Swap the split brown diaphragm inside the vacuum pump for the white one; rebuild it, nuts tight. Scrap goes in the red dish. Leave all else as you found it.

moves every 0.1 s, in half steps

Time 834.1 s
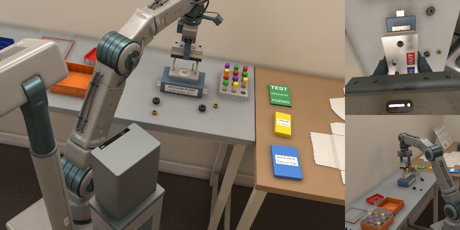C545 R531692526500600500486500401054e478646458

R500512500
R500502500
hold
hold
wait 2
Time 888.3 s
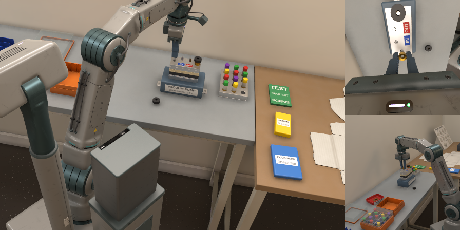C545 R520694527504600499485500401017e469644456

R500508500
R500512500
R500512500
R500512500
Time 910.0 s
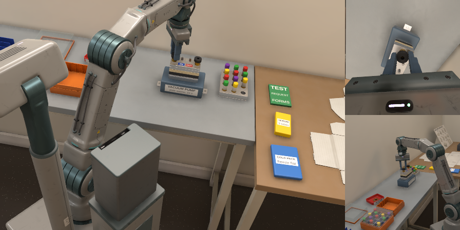C545 R520696528500600500479500598026e473644454

R500500498500624498493
R500500498500624498500
R500500498500622498504
R500500498500622498500
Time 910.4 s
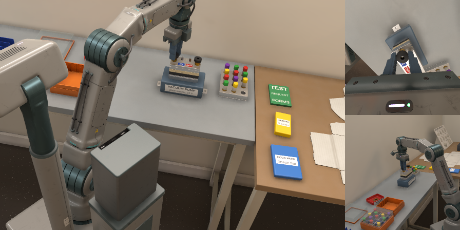C545 R520696528500600500563500577025e471644456

R500500498500622498500
R500500498500622498500
R500500498500624498500
R500500498500624498500
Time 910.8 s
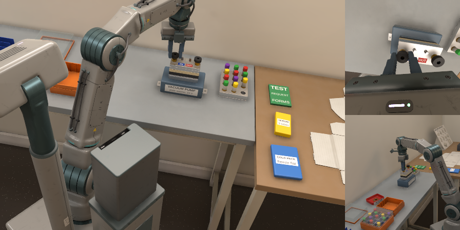C545 R520696528500600500599500510026e468644458

R500500498500622498500
R500500500500622498500
R500500498500622498500
R500500498500622498500
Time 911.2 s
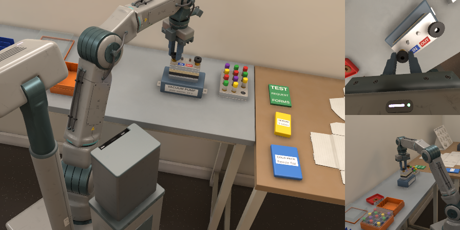C545 R520696528499600500562501421025e466645460

R500500498500622498500
R500500498500624498500
R500500498498624498500e491504509
R500500498498622498500
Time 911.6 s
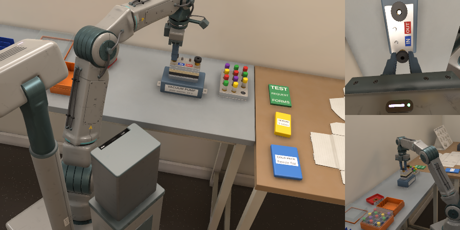C545 R520696528500600501476500403025e463645462

R502500498500622498500
R502500498500622498500
R500500498500622498500
R500500498500622498500
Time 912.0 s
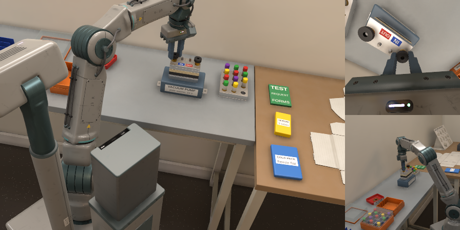C545 R520696528500600500410500457025e460646465

R500500496500614498508
R500500496500574498500
R500500498500520498510
R500500498498456500508
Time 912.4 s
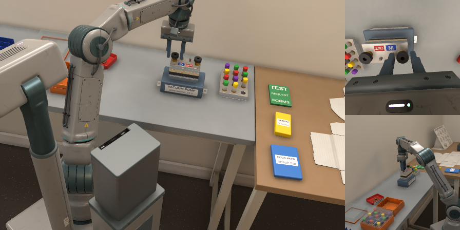C545 R521696527500600500401500510035e458647467

R500500500498404502500
R502500500500382502500
R500500500500378502500
R498500500500378500500
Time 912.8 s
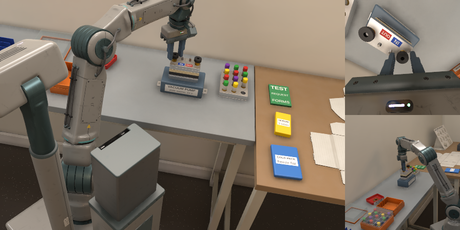C545 R521696527500600500423500437034e461646464

R500500500500378500500
R500500500500378502500
R500500500498378502500
R500500500498378502500
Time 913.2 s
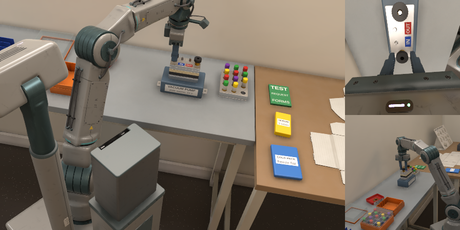C545 R520696527500600500490500401034e464645461

R500498500500378502500
R500500500500378502500
R500500500500378500500
R500500500500378500500
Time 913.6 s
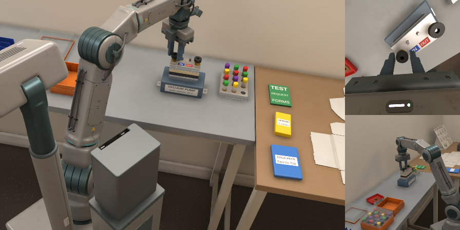C545 R520696527500600500579500438034e467644459

R500500500500376502500
R500500500498376502500
R500500500498378502500
R500500500500378500500
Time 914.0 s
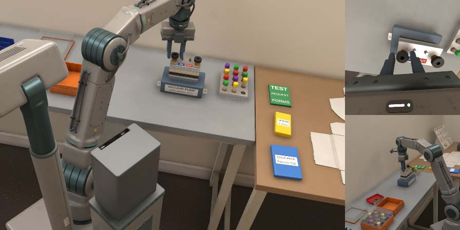C545 R520696527500600500597500523034e469644457

R500500500500378502500
R500500500500378502500
R500500500500378502500
R500500498500378500500
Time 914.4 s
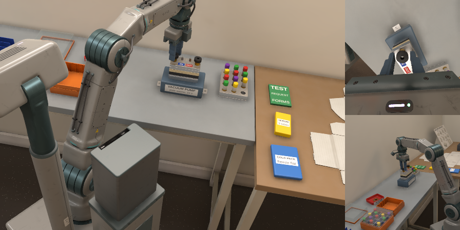C545 R520696528500600500543500590034e472644455

R500500498500378500500
R500500500500378502500
R500498500500386502495
R500498500500428500500
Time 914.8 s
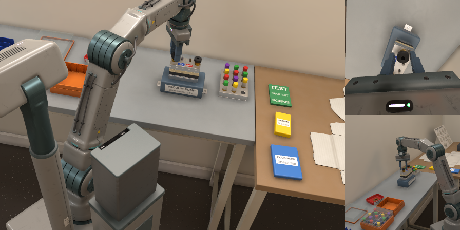C545 R520696527500600500458500591032e474644454

R498500500500472500500
R498500500
hold
hold
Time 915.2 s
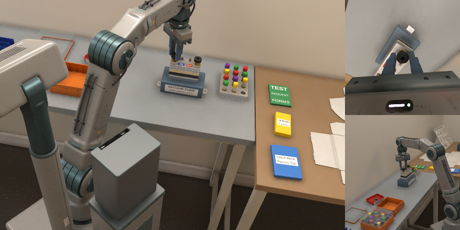C545 R520696527500600500447500585029e474644454

R500500500500550500492
R500500500500600500500
R500500500500622498500
R502500498500622498500
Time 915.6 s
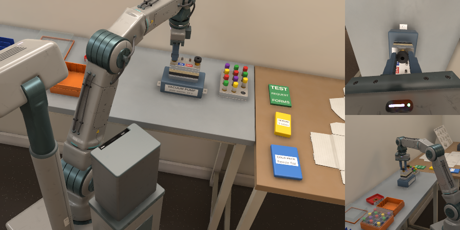C545 R520696528500600500502500600025e472644455

R502500498500622498500
R500500498500622498493
R500500498500624498504
R500500498500624498500
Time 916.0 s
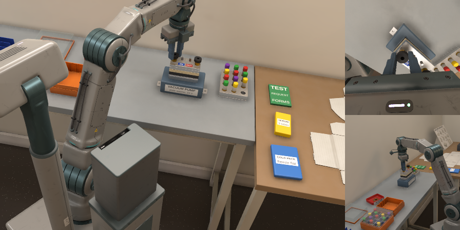C545 R520696528500600500586500552025e470644456

R500500498500622498500
R500500498500622498500
R500500498498622498500
R500500498498622498500
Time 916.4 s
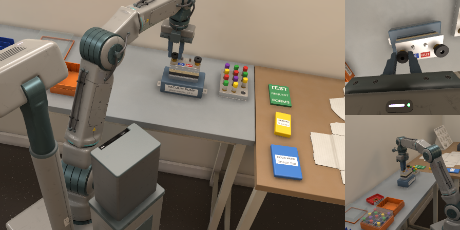C545 R520696528499600501597501476025e468644458

R500500498498622498500
R500500498500622498500
R500500498498622496500
R500500498498624498500e491502507
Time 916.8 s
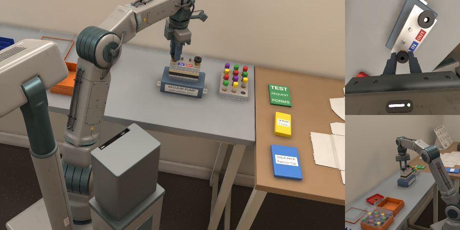C545 R521696528499600501543501410025e465645460

R500500498498624498500
R500500498500622498500
R500500498500622498500
R500500498498622498500
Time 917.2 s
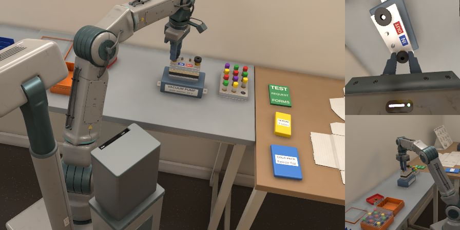C545 R521697528499600501446500416025e463645462

R500500498498622498500
R500500498498622498500
R500500498500622498500
R500500498500614498508
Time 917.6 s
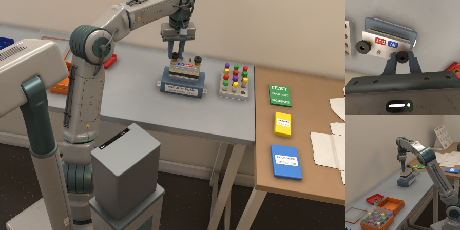C545 R521697527499600501401499489025e459647465

R500500498500574498500
R500500498498520498510
R500500498498454498508
R500500502500404500500
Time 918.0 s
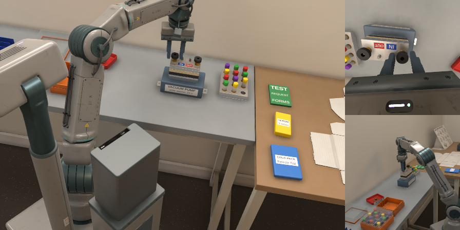C545 R520697527500600500400500497034e458647466

R500500500500382502500
R500500500500378502500
R500500500500378502500
R500498500500378502500
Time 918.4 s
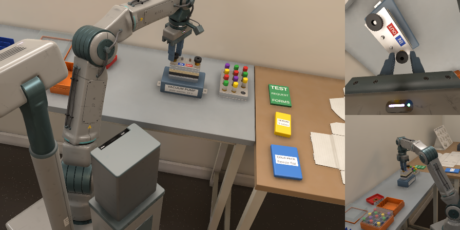C545 R521697527500600500448500415034e462645463

R500500500500378500500
R500500500500378500500
R500500500500378502500
R500500502498378502500
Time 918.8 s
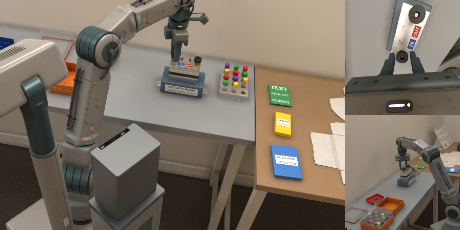C545 R521697527500600500534500406034e465644460

R500500500498378500500
R500500500500378500500
R500500500500378502500
R500498500500378502500
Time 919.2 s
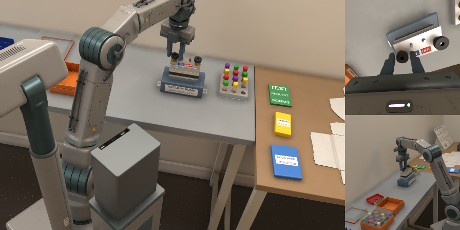C545 R520697527500600500590500457034e467644458

R500498500500378502500
R500500498500378502500
R500502500498378500500
R500500500500378500500
